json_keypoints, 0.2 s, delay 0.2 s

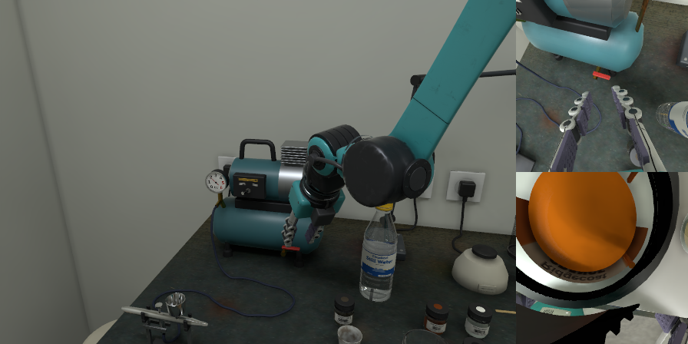R 593 -177 362, 0 0 -100, 0 -100 0, 116. L 489 577 126, 45 26 -85, 50 -87 0, 35. Camera -148 483 490, 91 26 -33, 26 -96 -2
{"right": {"points": [592.7, -176.6, 482.0, 592.6, -108.8, 362.0, 592.6, -244.8, 362.1]}, "left": {"points": [434.9, 545.0, 227.9, 503.3, 552.8, 125.8, 475.5, 600.8, 125.8]}}

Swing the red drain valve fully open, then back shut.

{"right": {"points": [593.3, -176.8, 481.8, 593.1, -108.8, 361.8, 593.2, -244.8, 361.8]}, "left": {"points": [460.6, 552.9, 190.2, 528.9, 560.4, 88.0, 501.2, 608.5, 88.0]}}
